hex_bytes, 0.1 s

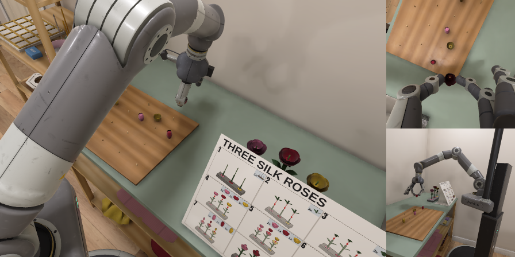R -12 603 695, -20 98 8, 27 -2 96, 24, tips 0 -26 175, 30 100 174, 0 22 177, -30 95 176. Camera 764, 2 74 67, 100 -3 0

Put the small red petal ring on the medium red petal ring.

7137AD777800800800EFD800800800800800800800800800800800800
